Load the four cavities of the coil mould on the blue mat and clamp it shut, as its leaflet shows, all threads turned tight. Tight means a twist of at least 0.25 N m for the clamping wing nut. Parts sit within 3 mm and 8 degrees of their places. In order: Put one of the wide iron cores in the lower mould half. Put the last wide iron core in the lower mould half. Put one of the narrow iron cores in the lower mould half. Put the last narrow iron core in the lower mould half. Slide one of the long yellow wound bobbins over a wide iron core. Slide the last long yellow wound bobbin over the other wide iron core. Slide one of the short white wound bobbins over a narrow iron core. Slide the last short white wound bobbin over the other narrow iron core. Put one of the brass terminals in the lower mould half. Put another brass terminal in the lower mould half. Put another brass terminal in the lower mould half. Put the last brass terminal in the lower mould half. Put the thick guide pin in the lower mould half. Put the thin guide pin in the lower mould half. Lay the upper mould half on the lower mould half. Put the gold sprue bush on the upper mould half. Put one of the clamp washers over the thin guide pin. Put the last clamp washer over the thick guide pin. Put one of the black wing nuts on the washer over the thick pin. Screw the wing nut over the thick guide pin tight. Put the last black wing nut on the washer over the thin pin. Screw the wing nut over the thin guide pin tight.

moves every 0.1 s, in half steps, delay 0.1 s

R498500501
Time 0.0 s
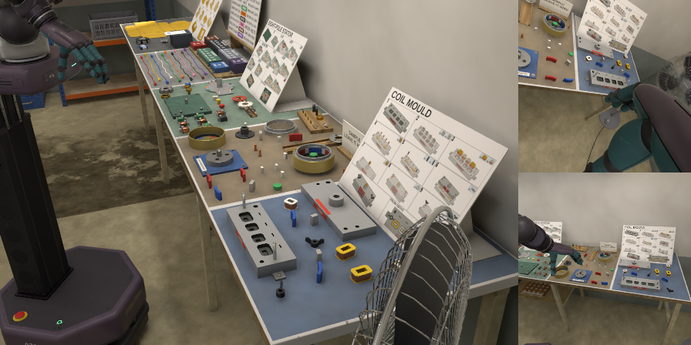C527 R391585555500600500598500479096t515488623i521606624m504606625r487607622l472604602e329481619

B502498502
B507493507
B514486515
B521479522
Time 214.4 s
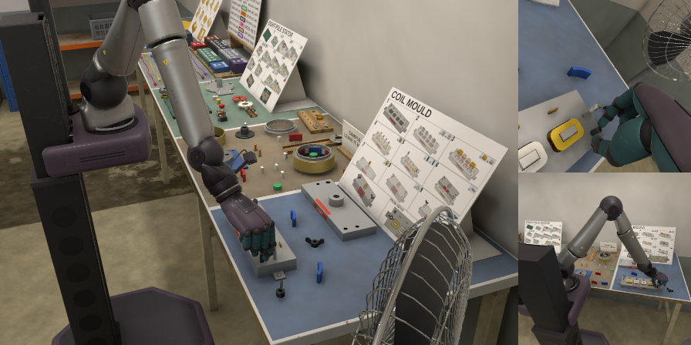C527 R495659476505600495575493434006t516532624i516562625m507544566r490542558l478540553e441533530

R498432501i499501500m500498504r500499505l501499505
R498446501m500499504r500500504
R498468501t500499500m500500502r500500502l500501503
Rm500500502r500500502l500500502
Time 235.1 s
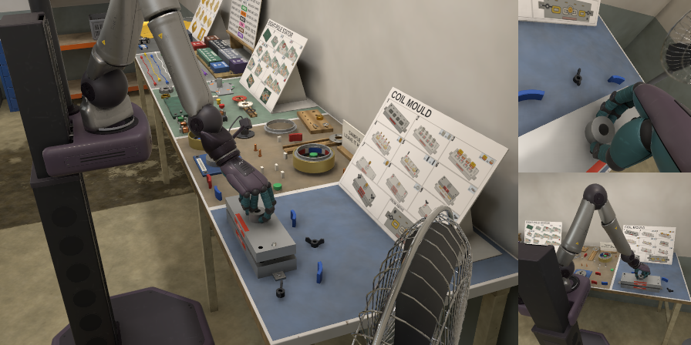C527 R493654504503600502579499438029t514525624i524569625m506569625r490543556l478542551e437524544

R498504501
R498504501
R498502501
R498502501
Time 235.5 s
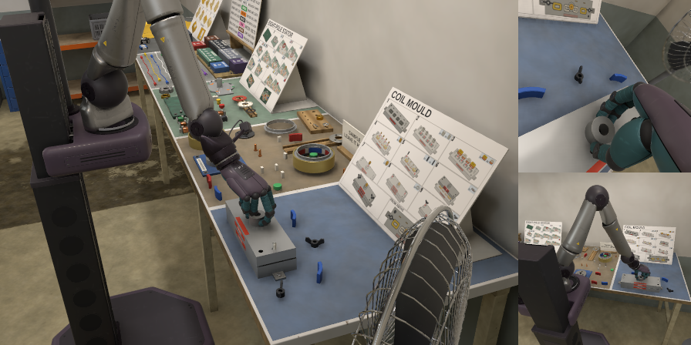C527 R493656504503600502579499438029t514525624i524570625m506569625r490543556l478542551e440526543

hold
hold
Rt506534487i497480494m500484494
hold
R498492501
hold
R498492501
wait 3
R498500501t504526491i498485495m500488495
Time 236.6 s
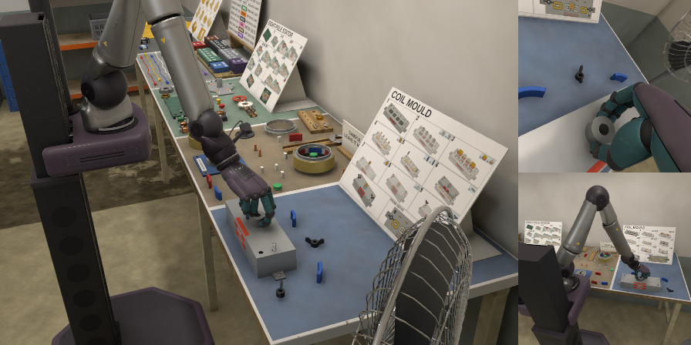C527 R493656504503600502579499439029t514525624i523570626m506569625r490543556l478542551e440526543

Rt501509498i499495499m500496499
Rt500499500i500501500m500501500
Rt500497500i500503500m500503500
Rt500496500i500505500m500505500
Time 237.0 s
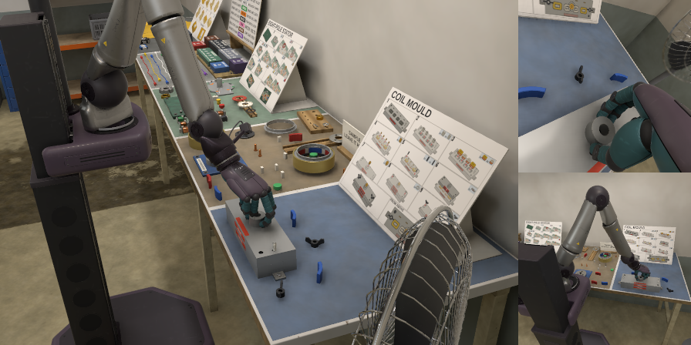C527 R493656504503600502579499438033t514523624i523571626m506570626r490543556l478542551e440526543

Rt501490500i500510500m500511500r500499502l501498502
Rt501492500i500506500m500507500r500498506l500499503
Rt501496500i500502500m500503500r500499504l501498506
Rt500501500m500499500r500499503l500499503
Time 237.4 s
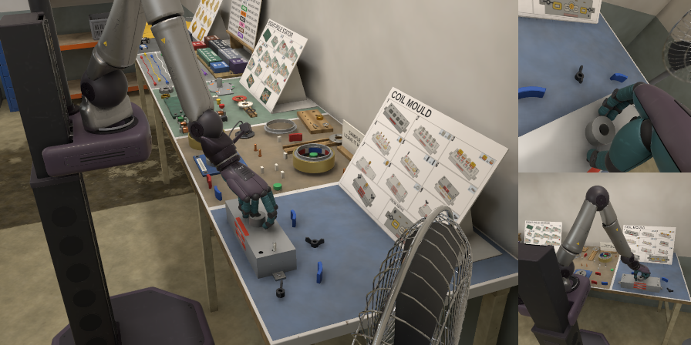C527 R493657504503600502579499438050t515514624i523579626m506579626r490541560l478541553e440526543

R498494501r500500502
R499486503t500501500l500500502
R499470504r500500502
R500460511500498500500r500500502
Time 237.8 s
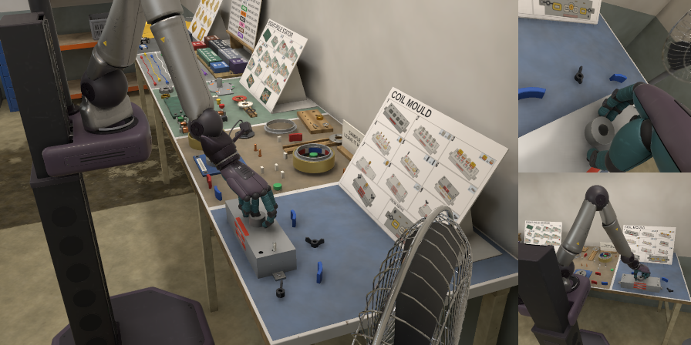C527 R493655504503600502579499438047t515516624i523578626m506578626r490541563l478540557e439525544

R504460530500494500500r500500502l500500502
R513468555500490500500r500500502
R523482591500486500500
R531490620500482500500r500499501
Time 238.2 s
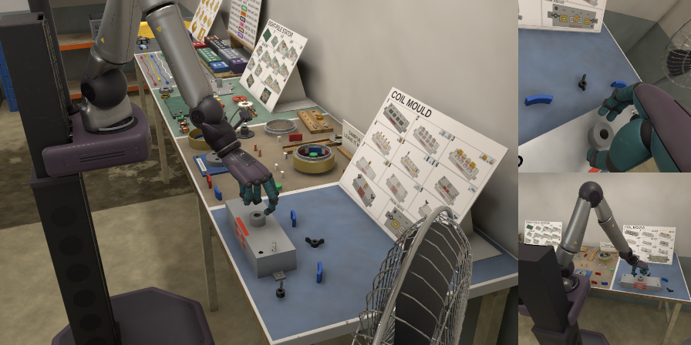C527 R494650510503600502581499441047t515516624i523578626m506578626r490541565l478540559e435522547

R539496643500478500500
R541498653500476500500
R542498657500474500500
R541500660500474500500
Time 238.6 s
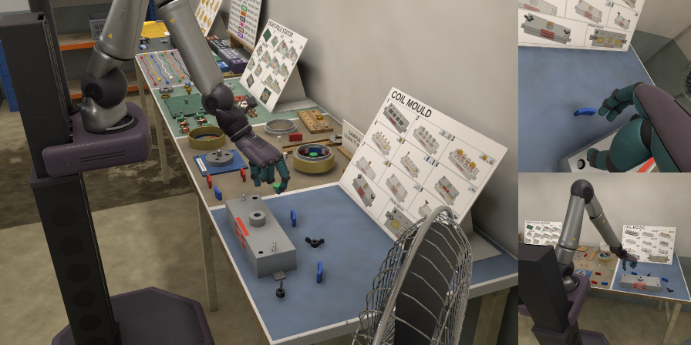C527 R502649535503600502588499453047t515516624i523578626m506578626r490540566l478540559e439520565

R541500661500474500500
R541500661499476498500
R543498661497476499500
R541498660498476501500
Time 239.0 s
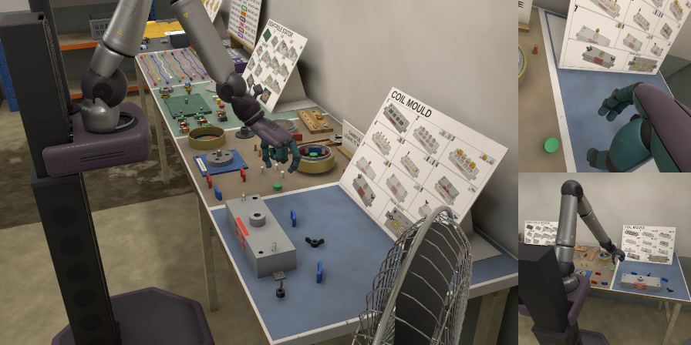C527 R509649558503600502593498464047t515516624i523578626m506578626r490540566l478540559e440521577

R542498659500474500500
R541498660500474500500
R542498659500474500500
R541498660500474500500
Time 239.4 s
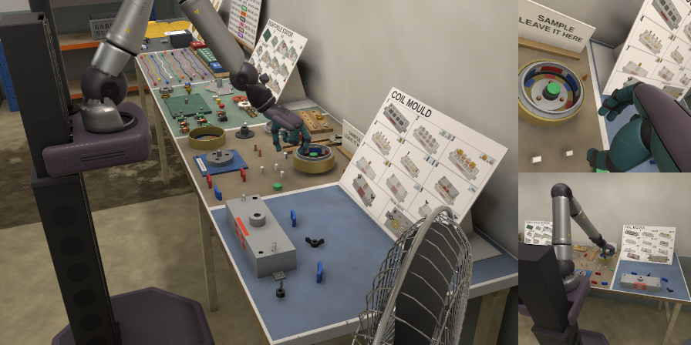C527 R517649587502600501598498480047t515516624i523578626m506578626r490540566l478540559e439525598

R542498659500476500500
R542498659500476500500
R542498659500476500500
R542498659499474498500
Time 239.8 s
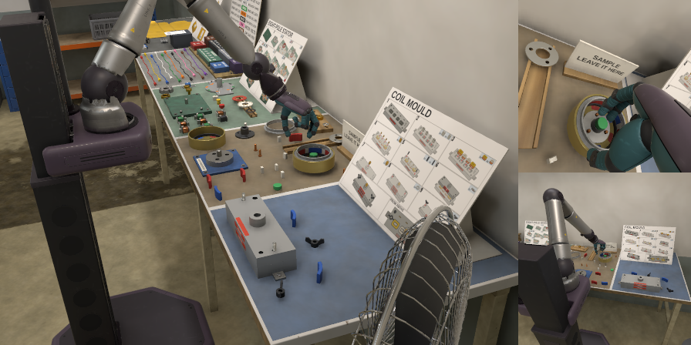C527 R524649610501600501600499491047t515516624i523578626m506578626r490540566l478540559e438530609

R542498657499474498500
R542498657500474500500
R542498657500474500500
R542498657500474500500
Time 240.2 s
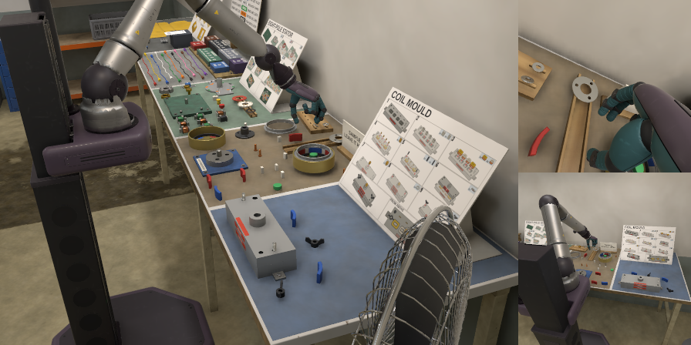C527 R532649640501600501600499508047t515516624i523578626m506578626r490540566l478540559e438540623

R542498659500476500500
R542498657500476500500
R541500655500476500500
R539504648500476500500
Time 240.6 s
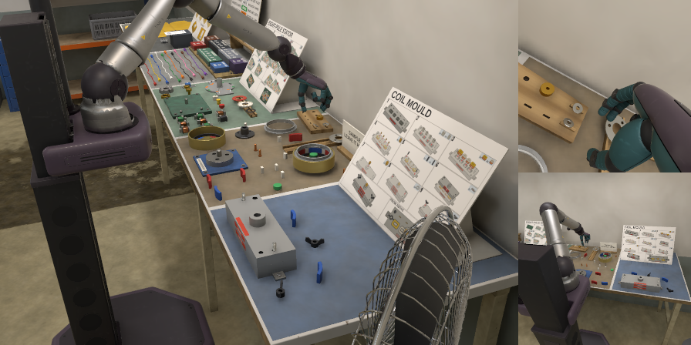C527 R539649662501600500598499520047t515516624i523578626m506578626r490540566l478540559e441548628

R533514626502480499500
R526526599502484499500
R518540564502490499500
R510546535
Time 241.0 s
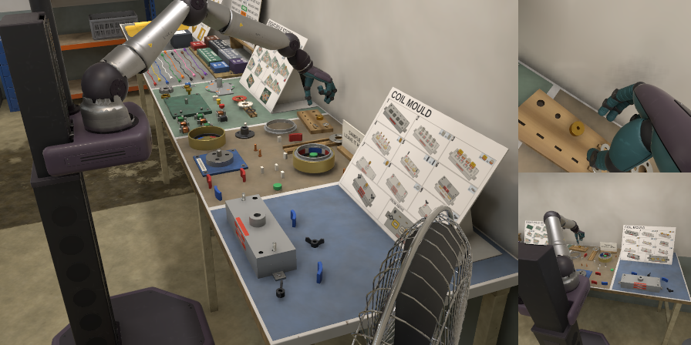C527 R545652683500600500595500531047t515516624i523578626m506578626r490540566l478540559e447562633

R503542514
R499530504502498499500
R499516498
hold
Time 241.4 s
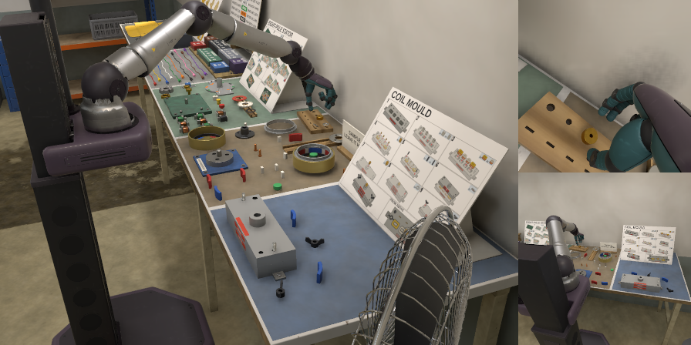C527 R545659686500600500594500533047t515516624i523578626m506578626r490540566l478540559e450570635

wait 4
R499498496
R500498494
hold
hold
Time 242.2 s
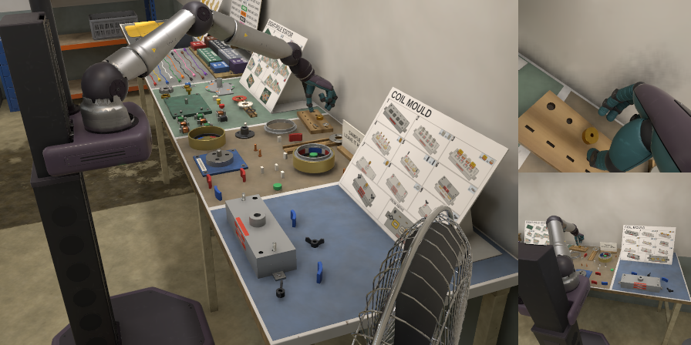C527 R546659686500600500594500533047t515516624i523578626m506578626r490540566l478540559e450570635

hold
hold
R499504498t500505500i501494500m500495500
R497512499
R497526497t500505500m500495500
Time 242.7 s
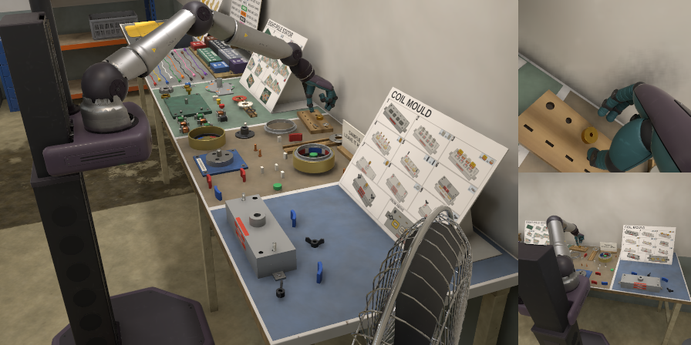C527 R546660686500600500594500533040t515519624i524573626m506574626r490540566l478540559e450570635

R497536497i500498499m500498499
R497536497t501508499i499495499m500495499r500500498l501500499
R499530496498500501500t500501500i499500500m500499500r500500501l501499500
Ri500501500r500500501
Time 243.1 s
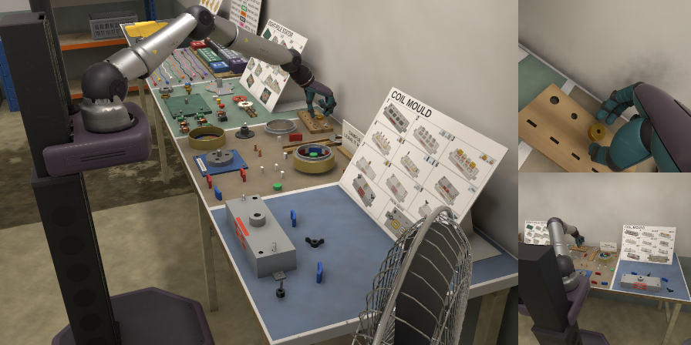C527 R545665686500600500594500533031t515524624i524570625m506570625r490540565l479540559e451573635

R499506498
hold
hold
hold
Rt500505500i500496500m500495500
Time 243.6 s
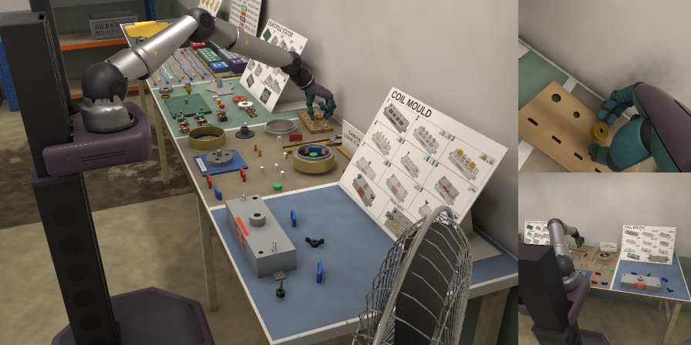C527 R546667686500600499594500533034t515522624i524572625m506571625r490540566l479539559e451575636

hold
Rt500505500m500495500
Rt500505500i500496500m500495500
Rt500504500m500495500
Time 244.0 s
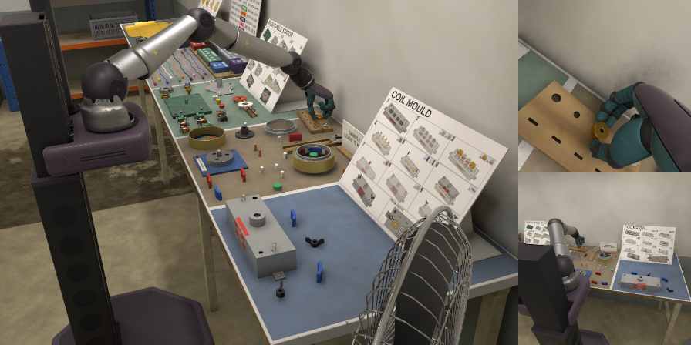C527 R545667686500600499594500533024t515527624i524568625m506566625r490540566l479539559e451575636

Rt500504500i500496500m500495500
Rt500499500i500496501m500500499
Ri500496500m500501499
Rt500506499i499499500m500497499
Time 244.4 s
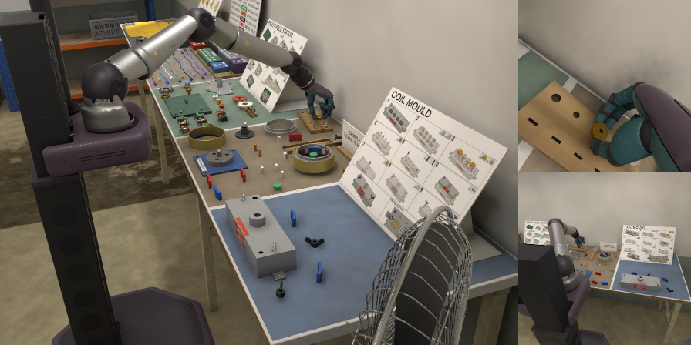C527 R546667686500600499594500533020t515528625i524564626m506564625r490540566l479539559e451575636

Rt501512497i499497498m500493498r500500498l500501498
Rr500500497l501500497
Rt501511497i499495498m500494498
R499496498t501512497m500493498r500500497l500500497
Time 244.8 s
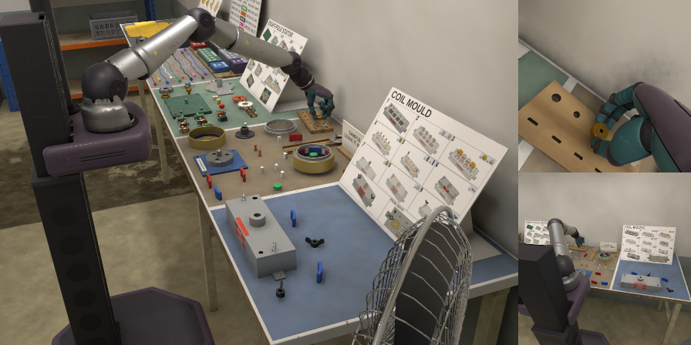C527 R545667686500600499594500533017t515531624i524564625m506562625r491540564l480539557e451575636

R499490498i499494499r500500497
R499480496i499494498l500500498
R499468496t500512496m500493497r500500497l500501498
R497450497t500513496l500501498
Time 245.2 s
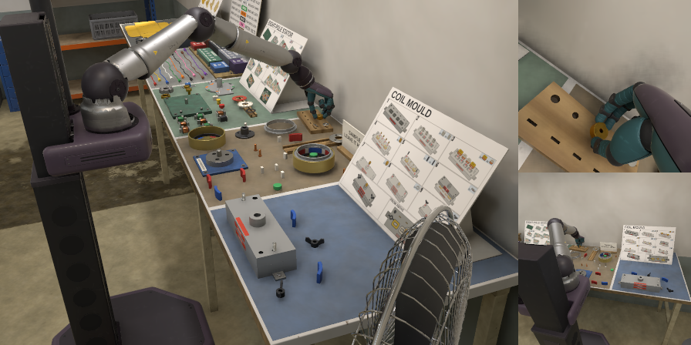C527 R546665685500600499594500533017t515531624i523564625m506562625r491540560l479539554e451573635

R497430499r500501497l500501498
R497410492t501515495i499493498m499492496l500501498
R495402480t501517494m499491496r499501498
R487408456r499501499l500501499
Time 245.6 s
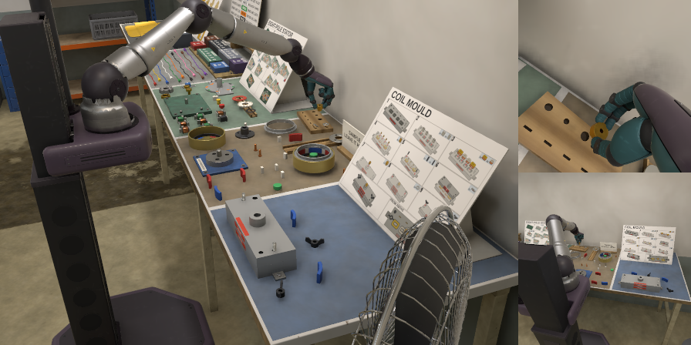C527 R545653685500600499594500533016t515531624i523564625m506561625r490541557l478541552e449565633

R478426425t500516495m500492497l500501499
R469452392r500502499
R463474364
R458490347
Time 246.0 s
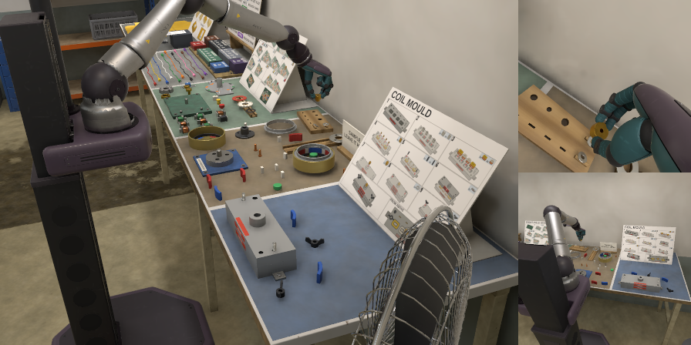C527 R542643673500600500594500533016t515532624i523564625m506562625r490542556l478542551e446553629

R455496340500500500500
R454498336
R454498336
R454498336
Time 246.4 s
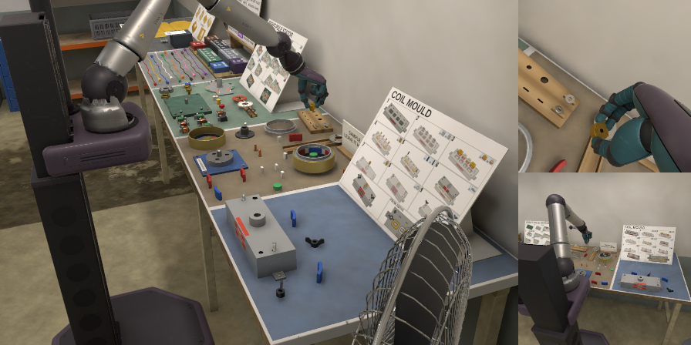C527 R534643644501600500595499533016t515532624i523564625m506562625r490543556l478542551e444534610

R454498336
R454498336
R454498336
R454498338
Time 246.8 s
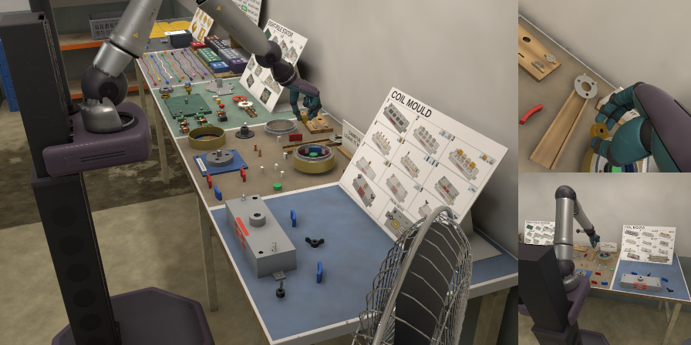C527 R526643618501600500595499533016t515532624i523564625m506562625r490543556l478542551e445525588

R454498338
R455498340i500493498m500491496
R455498340
R455498340
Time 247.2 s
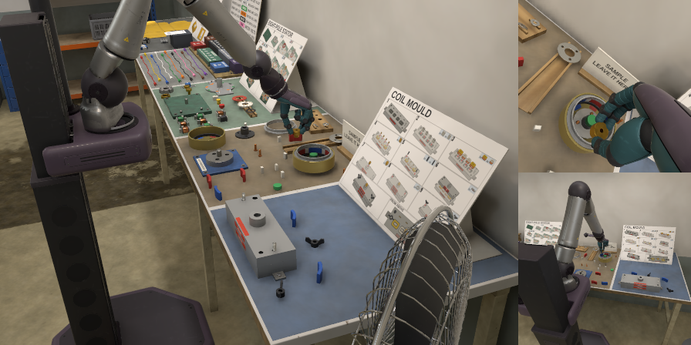C527 R518643592501600500594500533016t515532624i524564625m506562625r490543556l478542551e441522562

R455498340
R454498338
R456498335
R456498335
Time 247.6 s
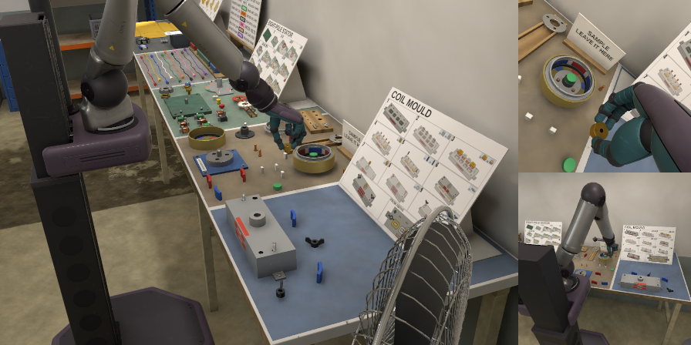C527 R511643566500600500594500533016t515532624i524564625m506562625r490543556l478542551e432523538

R456498335
R454498336
R454498336
R454498336e405542416
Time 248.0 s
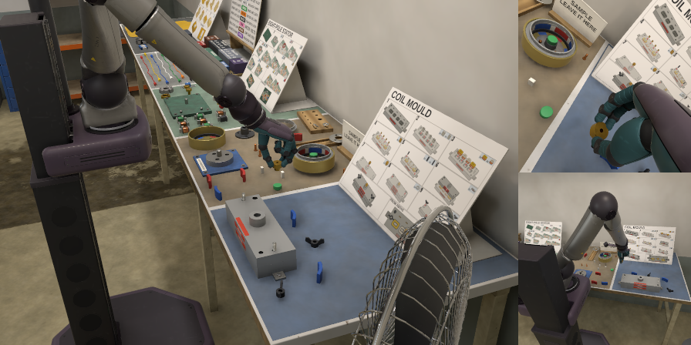C527 R504643540500600500594500533016t515532624i524564625m506562625r490543556l478542551e416529518

R452500337e409542428
R455500346e420542439
R458504362e431544448
R468510388e450540458
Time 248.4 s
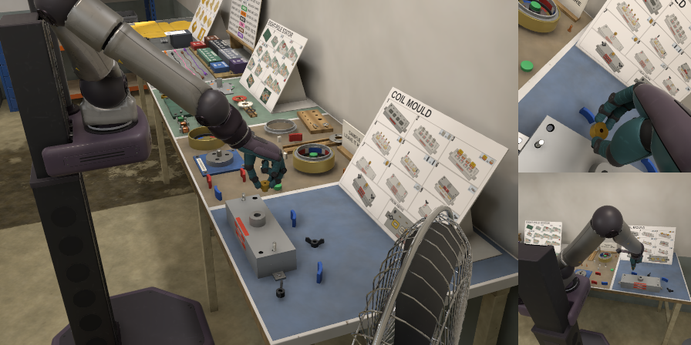C527 R496643514501600500594500533016t515532624i524564625m506562625r490543556l478542551e402536507

R477520421e472536467
R486524454e490528476
R493524479498500501500m500490495e499520484
R498518494
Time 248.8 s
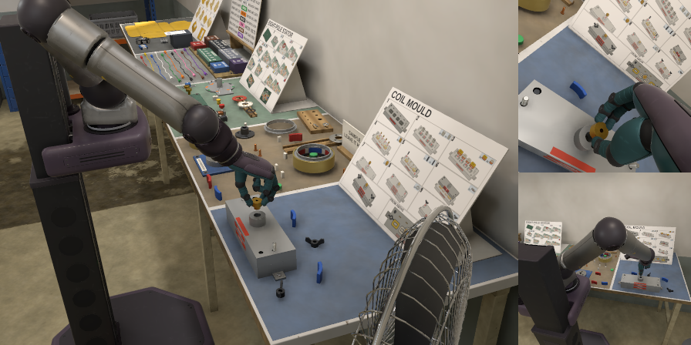C527 R493646504500600500595500533016t515532624i524564625m506562625r490543556l478542551e398541503

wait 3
R498498501
hold
hold
R499500503501500502500
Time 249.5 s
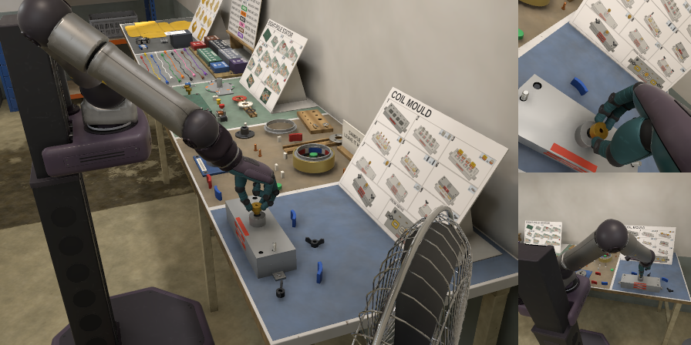C527 R493648503500600499594500533016t515531624i524563625m506562625r490543556l478542551e399543502

R499500503501500504500
R499502504
R499502503502500506500i499494499
R499506503
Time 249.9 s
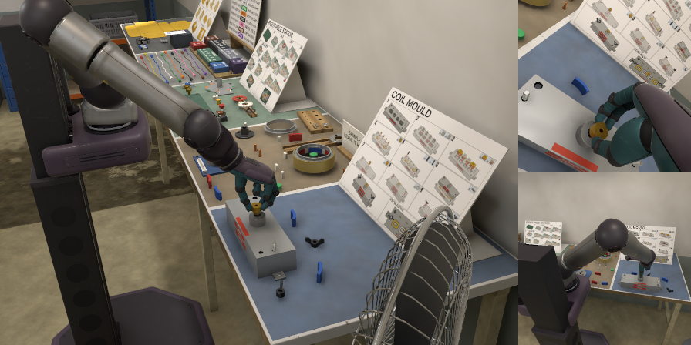C527 R493648504498600500594502533016t515531624i524563625m506562625r490543556l478542551e400542502

R501508502
R501510502
R499512503
R499512503
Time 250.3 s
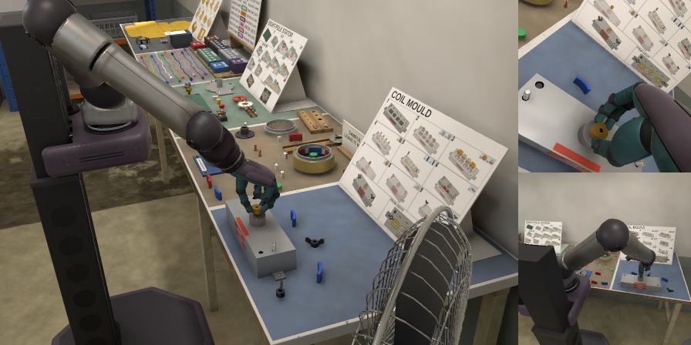C527 R493649504497600501594503533016t515531624i524563625m506561625r490543556l478542551e401543502

R499516503
R498498501
hold
hold
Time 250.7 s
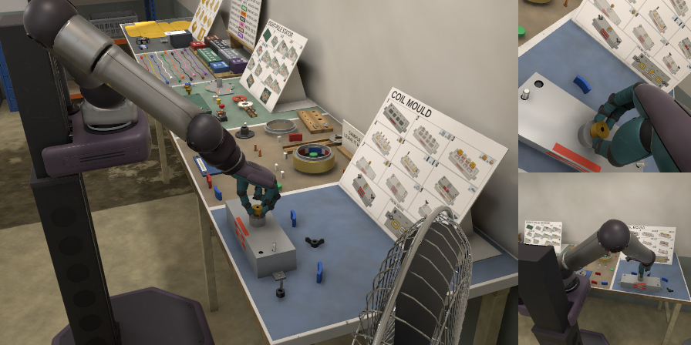C527 R493650504497600501594503533016t514532624i525563625m506561624r490543556l478542551e401543501

hold
R499496503t503516495i498494498
hold
hold
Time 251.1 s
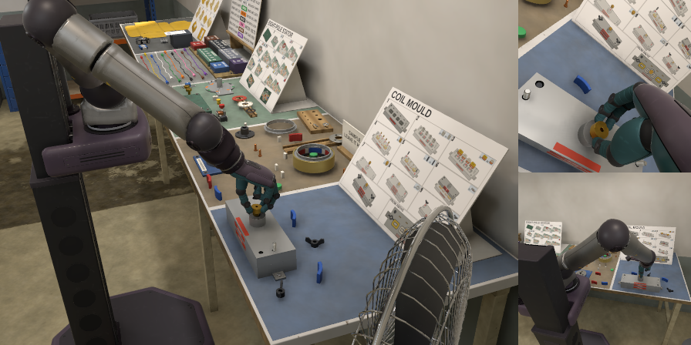C527 R493650504497600501594503533016t515532624i524564625m506561624r490543556l478542551e401543502

R498498501501500497500
R496500501504500494500
R496500499505500490500
R494500500505500490500
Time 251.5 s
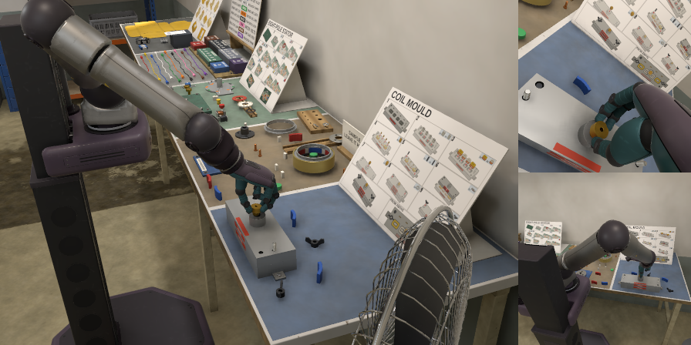C527 R493649504499600502594501533016t515531624i524564625m506560624r490543556l478542551e400543501

R496502499503500490500
R496504501
R499508503
R499510503502500499500
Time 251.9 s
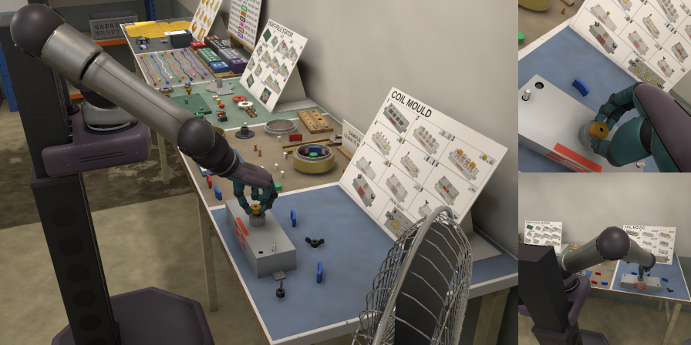C527 R492650504503600503594496533016t515531624i524564625m506560624r490543556l478542551e396547499

R499514503
R501498502500500500500
R499496503
Rm499493498
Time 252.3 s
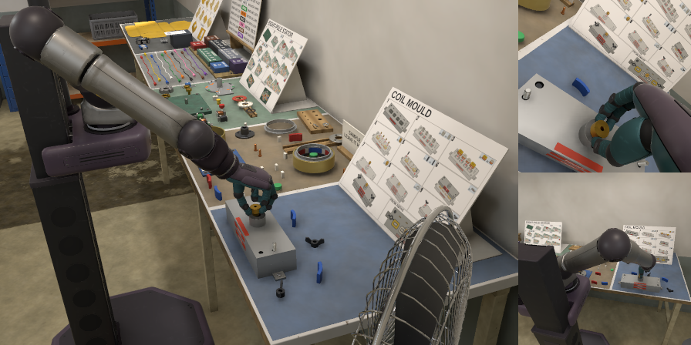C527 R492650504504600504594495533015t515532624i524564625m506560623r490543556l478542551e396547498

hold
hold
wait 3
R500496500
R498494501
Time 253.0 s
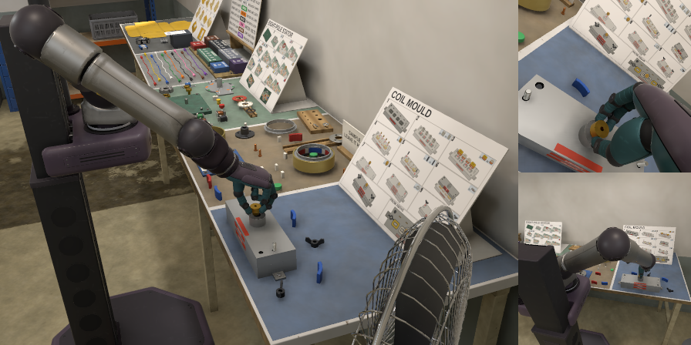C527 R492650504504600504594495533015t515532624i524564625m505560624r490543556l478542551e395547498

R499494503497500499500
R499494503494500496500
R499496503490500495500
R499496503490502495500
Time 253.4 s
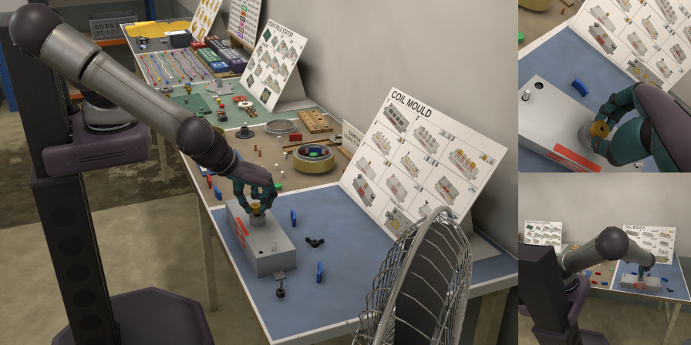C527 R492649504505600502594495533015t515532624i524564625m505560624r490543556l478542551e395547499

R497498503490500495500t500516495i499493498
R499500503
R500502500
R501502502
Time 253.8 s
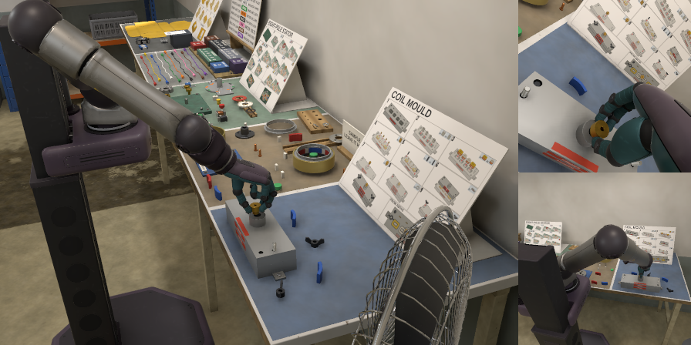C527 R492649503507600497594494533015t515532624i524564625m505560624r490543556l478542551e394545500

R499502504
hold
R497500503
R497500499
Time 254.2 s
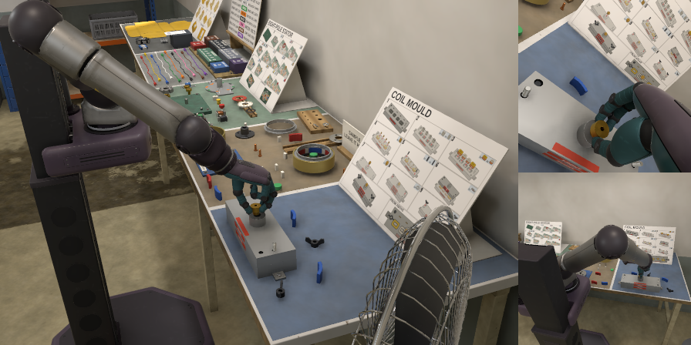C527 R492650504507600497594494533015t515532624i524564625m505560624r490543556l478542551e395545500

hold
R499502498
R501504502
R501508502
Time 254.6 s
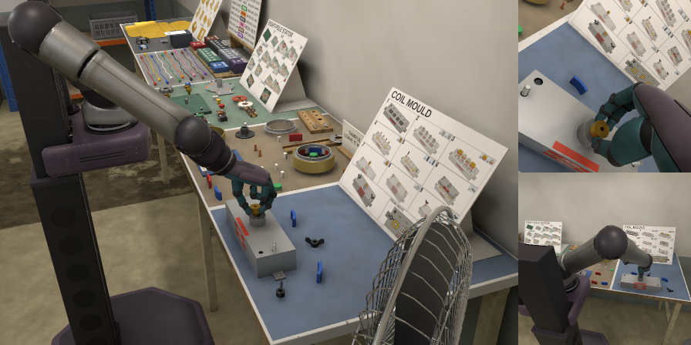C527 R492650503507600497594494533015t515532624i524564625m505560624r490543556l478542551e395546499

R499512503
R499514503
R499498503
hold
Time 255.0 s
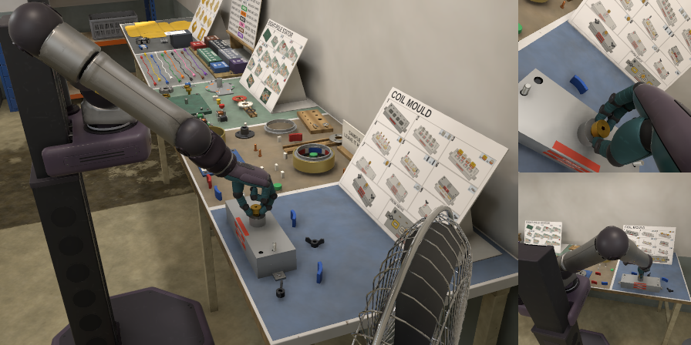C527 R492651503508600497594494533015t514532624i524564625m505560624r490543556l478542551e395546499

hold
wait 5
R499496503
R499496503499500496500
R500496500498500494500
